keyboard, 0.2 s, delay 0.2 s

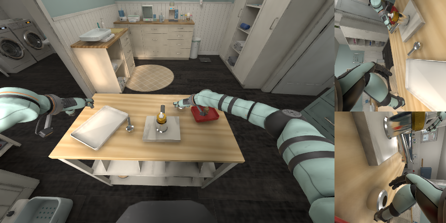R 96 503 516, 2 81 59, -100 0 3, 70, tips 12 -2 105, 18 80 106, 3 81 106. L -365 349 333, -39 82 42, -74 -1 -67, 59, tips 13 -4 104, 18 -75 106, 3 -75 105. Camera 1352, 0 73 68, 100 0 0

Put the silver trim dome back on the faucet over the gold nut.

R> f5 w3 x34 thumb 0 5 0 index 0 -6 0 middle 0 -7 0
